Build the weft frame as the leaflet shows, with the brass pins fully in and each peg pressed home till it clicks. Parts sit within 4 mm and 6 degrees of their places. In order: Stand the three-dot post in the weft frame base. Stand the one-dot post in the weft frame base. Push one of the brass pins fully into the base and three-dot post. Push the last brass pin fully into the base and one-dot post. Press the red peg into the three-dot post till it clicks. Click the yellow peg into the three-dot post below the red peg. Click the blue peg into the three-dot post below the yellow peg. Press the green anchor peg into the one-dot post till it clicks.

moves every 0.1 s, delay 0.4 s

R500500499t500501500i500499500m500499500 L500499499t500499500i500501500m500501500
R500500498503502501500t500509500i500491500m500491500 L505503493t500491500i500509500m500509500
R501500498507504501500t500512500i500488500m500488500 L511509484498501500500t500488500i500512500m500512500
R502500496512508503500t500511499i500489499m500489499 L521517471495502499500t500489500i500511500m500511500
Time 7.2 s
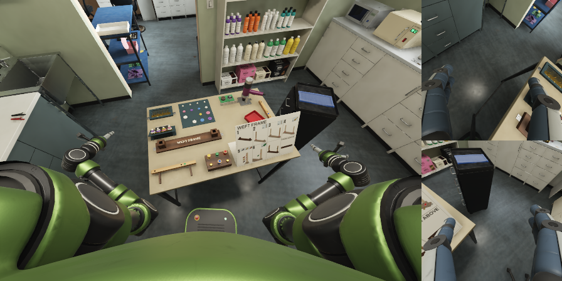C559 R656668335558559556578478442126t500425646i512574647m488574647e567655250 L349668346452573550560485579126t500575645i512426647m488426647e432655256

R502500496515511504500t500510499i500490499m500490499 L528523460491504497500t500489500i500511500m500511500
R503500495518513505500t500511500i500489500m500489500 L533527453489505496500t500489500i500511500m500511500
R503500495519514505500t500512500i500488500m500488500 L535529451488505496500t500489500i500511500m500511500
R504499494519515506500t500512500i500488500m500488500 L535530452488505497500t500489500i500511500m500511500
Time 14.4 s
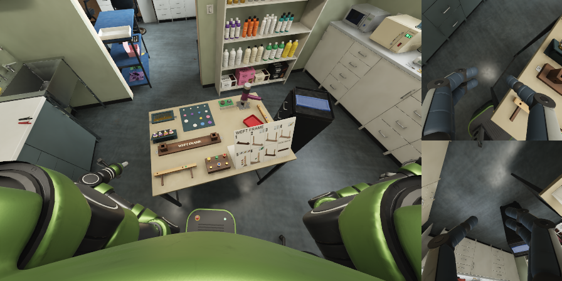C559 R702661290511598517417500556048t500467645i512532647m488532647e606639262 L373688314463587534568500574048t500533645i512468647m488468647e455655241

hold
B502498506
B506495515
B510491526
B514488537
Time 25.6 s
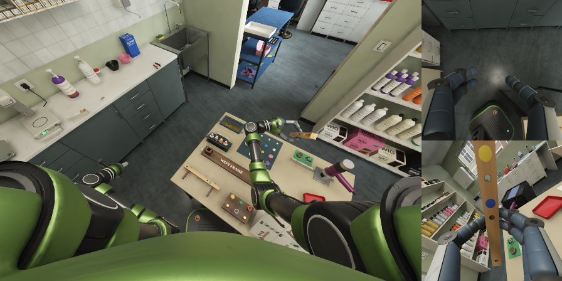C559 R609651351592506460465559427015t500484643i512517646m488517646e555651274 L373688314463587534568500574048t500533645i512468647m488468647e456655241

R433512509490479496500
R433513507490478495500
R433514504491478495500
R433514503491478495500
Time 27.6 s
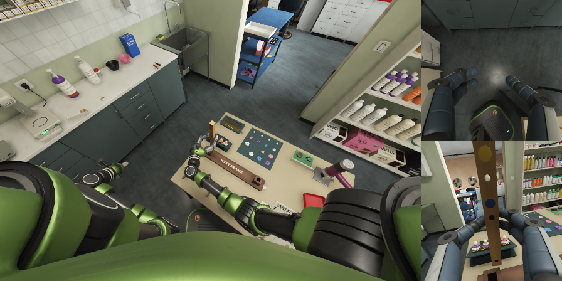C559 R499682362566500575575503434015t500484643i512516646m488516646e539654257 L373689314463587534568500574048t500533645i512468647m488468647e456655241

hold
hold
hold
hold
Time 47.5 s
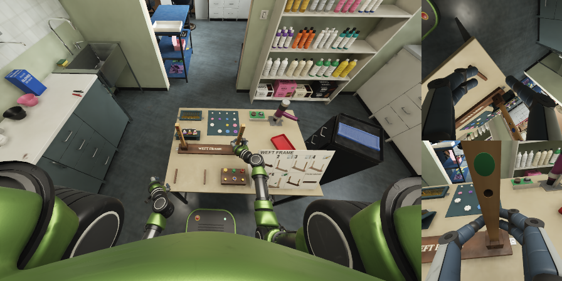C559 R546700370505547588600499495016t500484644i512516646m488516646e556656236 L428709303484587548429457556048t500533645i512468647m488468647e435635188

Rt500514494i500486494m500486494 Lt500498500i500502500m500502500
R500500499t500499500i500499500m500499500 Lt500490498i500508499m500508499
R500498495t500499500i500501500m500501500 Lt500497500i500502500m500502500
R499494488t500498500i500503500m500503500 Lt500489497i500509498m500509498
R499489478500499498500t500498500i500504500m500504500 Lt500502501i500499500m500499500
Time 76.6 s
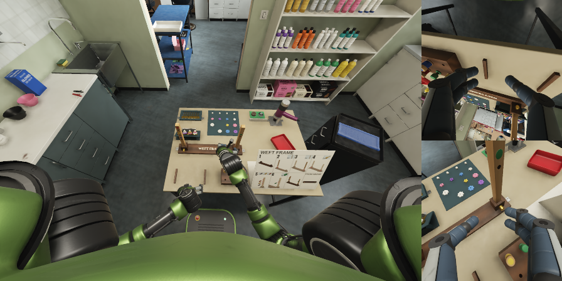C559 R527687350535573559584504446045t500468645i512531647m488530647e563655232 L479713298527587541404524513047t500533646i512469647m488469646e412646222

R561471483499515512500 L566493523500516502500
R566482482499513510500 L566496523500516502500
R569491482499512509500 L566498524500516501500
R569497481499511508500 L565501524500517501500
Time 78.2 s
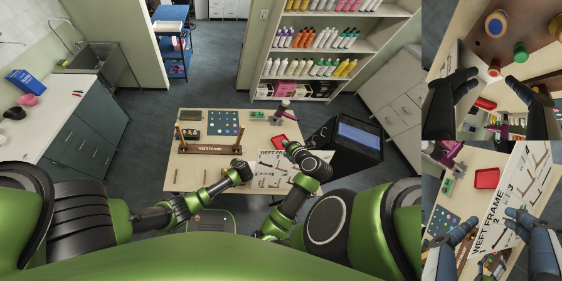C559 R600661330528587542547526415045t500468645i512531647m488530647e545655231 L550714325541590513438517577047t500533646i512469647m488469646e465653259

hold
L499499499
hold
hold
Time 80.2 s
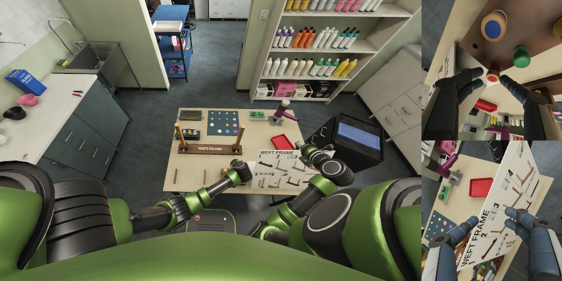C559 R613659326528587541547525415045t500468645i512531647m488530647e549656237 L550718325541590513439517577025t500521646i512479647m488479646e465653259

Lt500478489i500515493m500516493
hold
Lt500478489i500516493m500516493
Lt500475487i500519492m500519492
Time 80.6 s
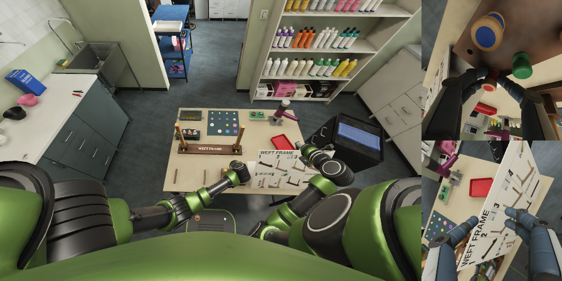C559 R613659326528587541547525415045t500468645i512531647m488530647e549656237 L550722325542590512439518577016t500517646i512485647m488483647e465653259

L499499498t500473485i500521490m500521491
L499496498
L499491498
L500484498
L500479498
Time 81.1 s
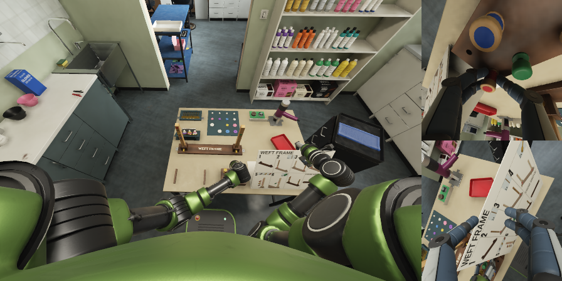C559 R613659326528587541547525415045t500468645i512531647m488530647e549656237 L550722325542590513439518577012t500514645i512486646m488485646e465653259

L500480498
L500483499
L499490499t500476488m500518492
L499495500t500482492i500517493m500514495
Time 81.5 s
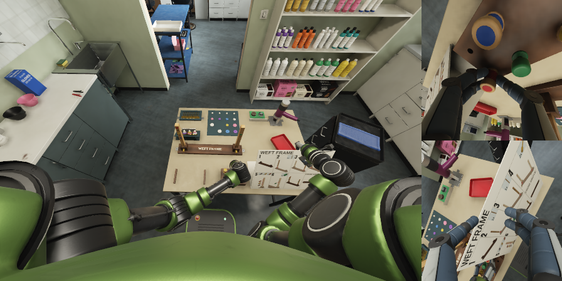C559 R613659326528587541547525415045t500468645i512531647m488530647e548656237 L550720325541590512439517577011t500514644i512486646m488486646e465653259

hold
Lm500514494
hold
hold
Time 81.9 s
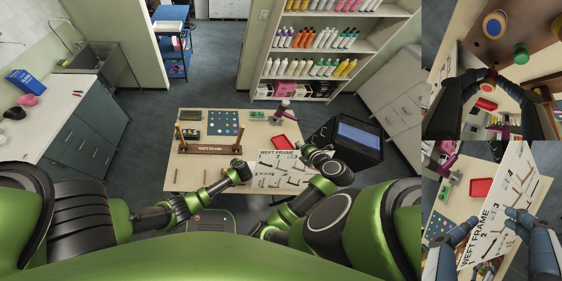C559 R613659326528586541547525415045t500468645i512531647m488530647e549656238 L550715325542590512439518577011t500514644i512486646m488486646e464653259

L494490499504498498500
L488482500508496497500
L479476501513494495500
R498499499 L472475503517493493500
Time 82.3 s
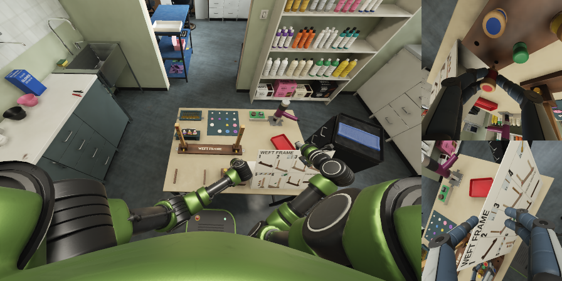C559 R613659326528587541547525415045t500468645i512531647m488530647e549656237 L550714325542590512439518577011t500514644i512486646m488486646e464653259

L463475504520492492500t500481491
L457475505521491492500t500478489i500519491m500517493
L450475507521491492500t500476487i500521490m500519491
L445474509521491492500t500474486i500522489m500520491
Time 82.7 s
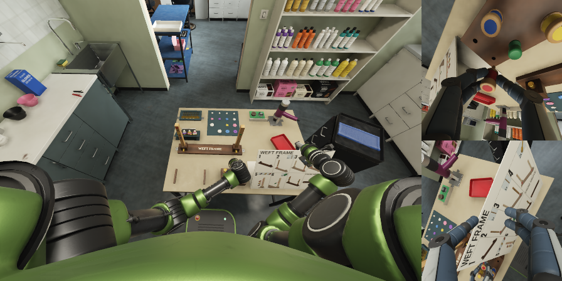C559 R612659326528587541547525415045t500468645i512531647m488530647e548656237 L547710326544588520437514576011t500514644i512486646m488486646e460655256

L440475511521491492500
L438475512521491492500i500523489
L437476512520492492500
L437477513520492492500
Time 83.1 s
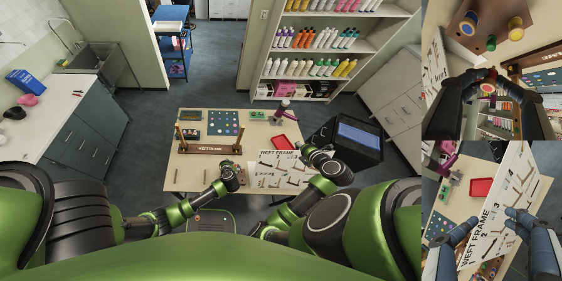C559 R613659327528587541547525415045t500468645i512531647m488530647e549656238 L534701328548576544430502571011t500514644i512486646m488486646e445656247

L437478513519492493500
L436479515519491493500
L437480515519491493500
L437481516520491493500
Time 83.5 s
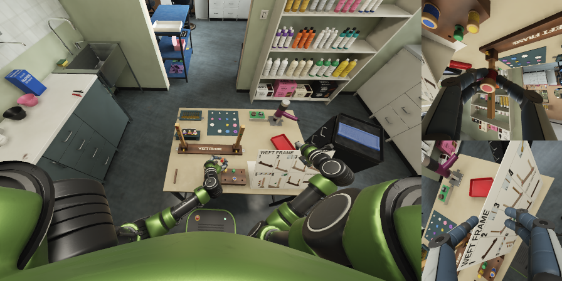C559 R613659327528587541547525415045t500468645i512531647m488530647e549656238 L513692333548558565423493563011t500514644i512486646m488486646e430654236

L438482517520492492500
L439483518520492492500
L442484518520491492500
L447486519520491493500
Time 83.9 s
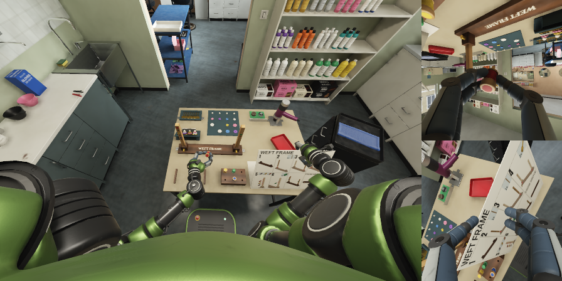C559 R613658327528586541547525415045t500468645i512531647m488530647e549656238 L492684339545538580416487553011t500514644i512486646m488486646e423650223

L452487520520491492500
L457488521521491492500
L463491520520491492500
L471492520519492493500t500479490i500519491m500516493
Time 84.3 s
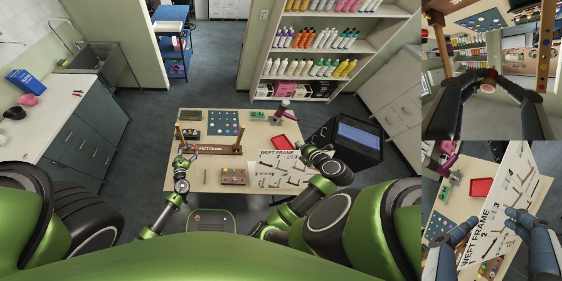C559 R613658327528586541547525415045t500468645i512531647m488530647e549656238 L471678345540515591411484542011t500514644i512486646m488486646e429648213

L479494518515494494500t500482492i500517493m500514494
L487496517511495496500
L493498512
L497499506
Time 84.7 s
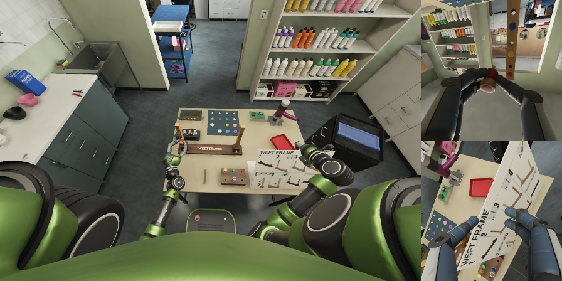C559 R613659327528586541547525415045t500468645i512531647m488530647e549656238 L455674352530490595406483528011t500514644i512486646m488486646e439651216

L498499502501499499500
hold
hold
L500499499
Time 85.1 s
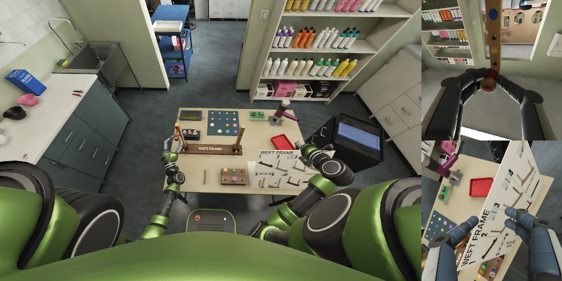C559 R613659327528587541547525415045t500468645i512531647m488530647e549656237 L449672358523474594403485520011t500514644i512486646m488486646e442653224

hold
hold
L501500501
L502500504
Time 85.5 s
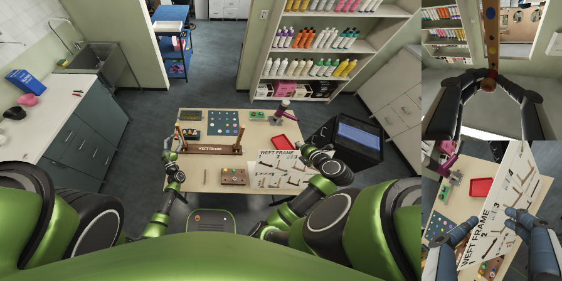C559 R613659327528586541547525415045t500468645i512531647m488530647e549656238 L449672359522473594403485519011t500514644i512486646m488486646e442654226

L502499507501500500500
L501499510
L501499512
L500500514
L500500515
L500499514
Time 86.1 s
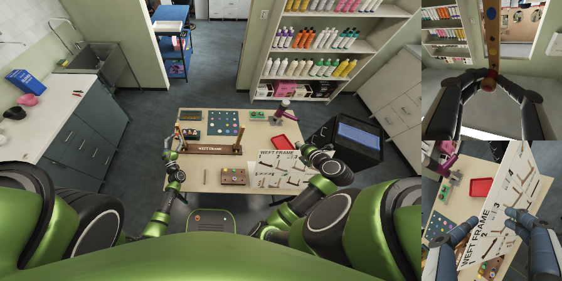C559 R613659327528586541547525415045t500468645i512531647m488530647e549656238 L449672360522473594403485519011t500514644i512486646m488486646e442654227

L500499513t500480491i500520492m500516493
L500499512t500477489i500522490m500518492
L500499512t500475486i500524488m500521490
L500499512t500475487
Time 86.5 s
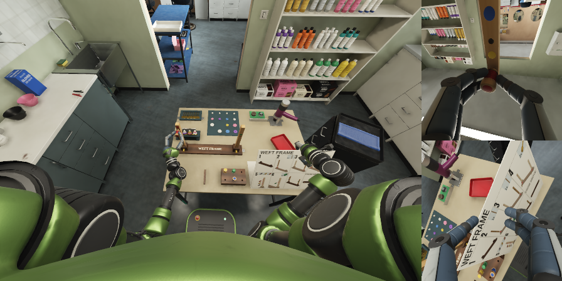C559 R613659327528586541547525415045t500468645i512531647m488530647e549656238 L450672365522473594403485519011t500514644i512486646m488486646e443655231

Lt500475487
L500500509t500472483i500524489m500522489
L500500503t500471483i500525489m500523489
L500500497i500526489
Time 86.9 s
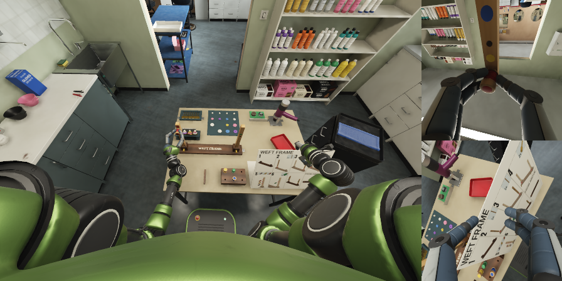C559 R613658327528586542547525415045t500468645i512531647m488530647e549656238 L450672368523473593403485519011t500513644i512486646m488486646e444655235

L500500493
L500500491
L500500494
L500500498
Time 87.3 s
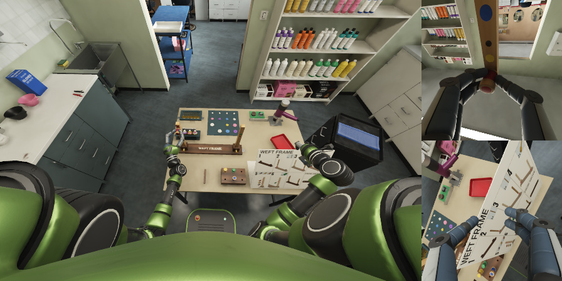C559 R613658327528586542547525415045t500468645i512531647m488530647e549656239 L450672369523473593403485519010t500512643i512485645m488486646e444655236

hold
Lt500476487i500523491m500520491
Lt500480491i500519493m500516493
hold
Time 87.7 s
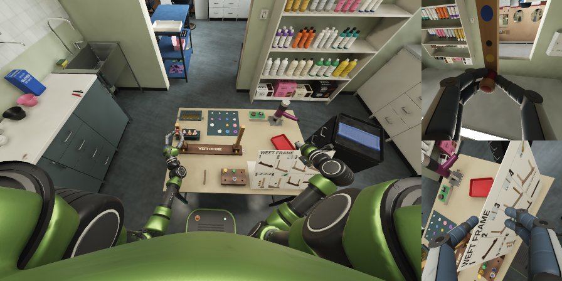C559 R613659326528587541547525415045t500468645i512531647m488530647e549656237 L450672366522473594403485519010t500512643i512485646m488486646e443655231

Lt500479490
hold
hold
Lt500489496i500510497m500508497
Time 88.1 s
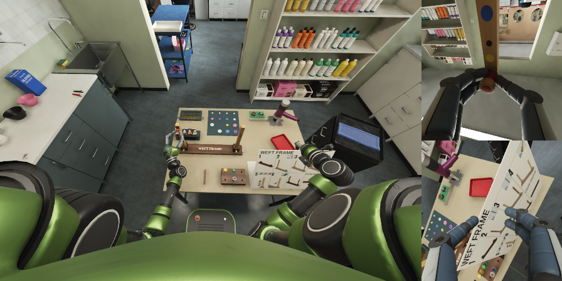C559 R613659327528586541547525415045t500468645i512531647m488530647e549656238 L450672366522473594403485519011t500513644i512485646m488486646e443655233

Lt500501500i500501500m500501500
Lt500501500i500499500m500499500
Lt500502500i500497500m500497500
Lt500503500i500496500m500496500
Lt500508500i500492500m500491500
L499499493t500516500i500487500m500484499
L499499485t500514501m500487500
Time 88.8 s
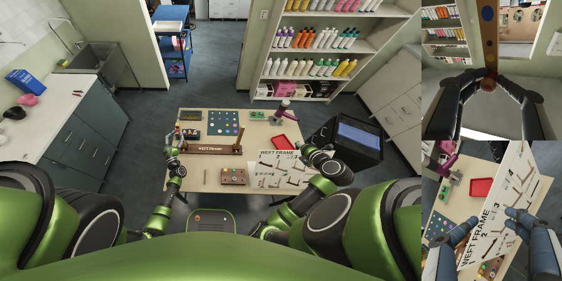C559 R613659327528586541547525415045t500468645i512531647m488530647e549656238 L450672366522473594403485519014t500515645i512484646m488485646e443655232

L501499471497500501500m500493500
L504500460494501501500
L511502459488503503500
L517505465483504503500
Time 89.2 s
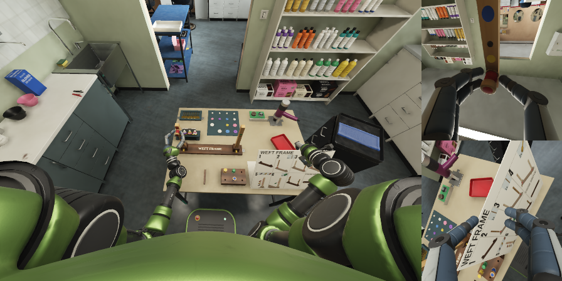C559 R613659327528587541547525415045t500468645i512531647m488530647e549656237 L450672366522473594403485519031t500524645i512476646m488476646e443655232

L525507472479505504500
L531510476478505504500
L537512478477505505500
L542515478477505505500
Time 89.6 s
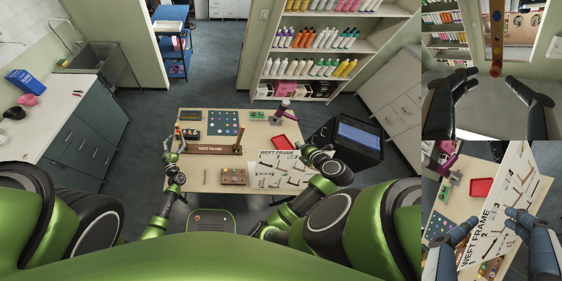C559 R613659327528586541547525415045t500468645i512531647m488530647e549656237 L451672355524479595403485521047t500532646i512469646m488469646e441652220

L546518478477506505500
L549520478476506505500
L552522479476506505500
L554523480476505505500
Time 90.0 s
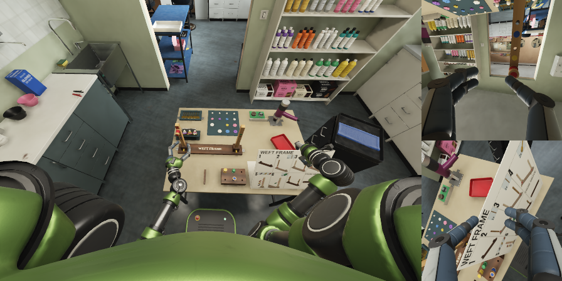C559 R613659327528586541547525415045t500468645i512531647m488530647e549656238 L461676347529504596405487529047t500533646i512469646m488469646e432648212

L555524481476505505500
L555525482476506504500
L554526483476506504500
L552526484476506504500
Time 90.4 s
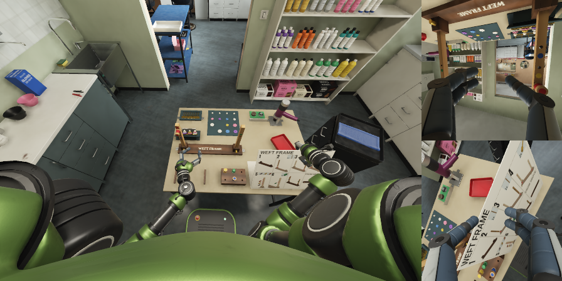C559 R613658327529586541547525415045t500468645i512531647m488530647e549656238 L477683340533531589408492538047t500533646i512469646m488469646e422648218

L549526485476506505500
L546525487476505505500
L542526489476505505500
L537525491477505504500
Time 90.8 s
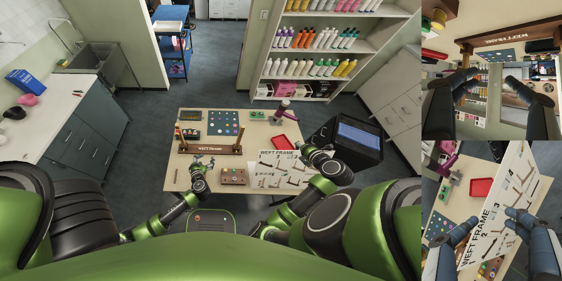C559 R613659327529586541547525415045t500468645i512531647m488530647e549656238 L496692333536556575410498544047t500533646i512469646m488469646e425652230

L530524493478505504500
L523523495479505504500
L516521496483504503500
L510518497488503502500
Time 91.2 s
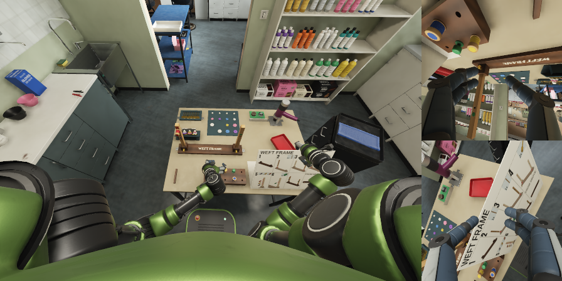C559 R613659327528586541547525415045t500468645i512531647m488530647e549656238 L512702329536576554413506549047t500533646i512469646m488469646e436656241

L505512498
L502507498
L500502499499500500500
hold
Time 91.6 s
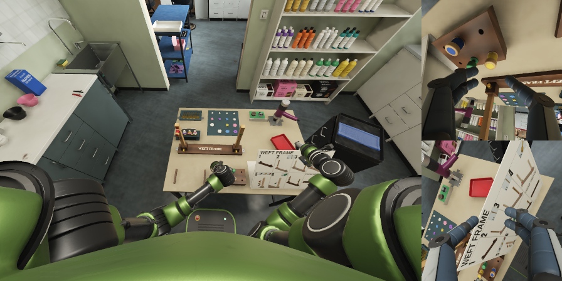C559 R612659327528587541547525415045t500468645i512531647m488530647e549656237 L521710326535588532415515551047t500533646i512469646m488469646e447656248

hold
hold
L499509499t500491500i500508500m500508500
L499518498t500488500i500511500m500512500
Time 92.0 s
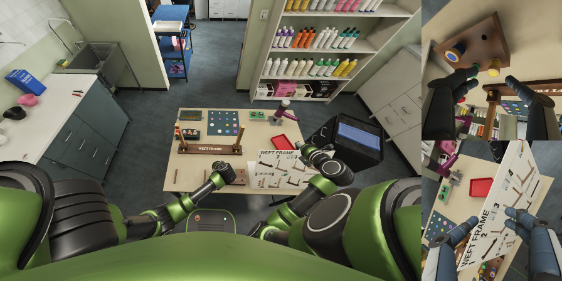C559 R613659327528587541547525415045t500468645i512531647m488530647e549656237 L523714326534590527416517551047t500533646i512469646m488469646e449656250

L499523498t500488500i500511500m500512500
L499520498t500488500i500511500m500512500
L499514499t500495500i500511500m500510500
L499508499t500494500i500505500m500505500
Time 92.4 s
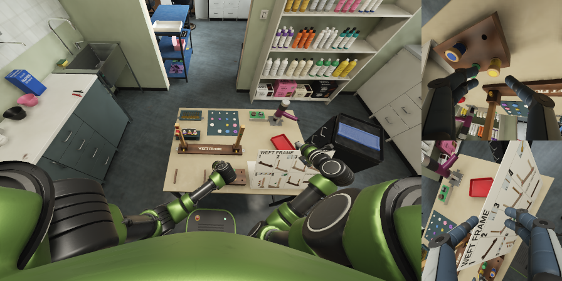C559 R613659327528587541547525415045t500468645i512531647m488530647e549656237 L523714326534590526416517551044t500531646i512470646m488471646e450656250

Lt500500499m500499499
Lt500487495i500508497m500509497
Lt500477488i500517492m500518492
Lt500470483i500523489m500524489
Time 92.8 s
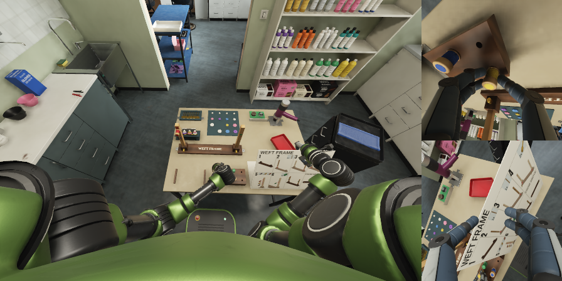C559 R613659327528587541547525415045t500468645i512531647m488530647e549656237 L523721326534590526416517551017t500518646i512484647m488484647e450656251

hold
L500499498i500523489
L500496498t500472484i500524488m500523489
L500491498t500471484i500525488
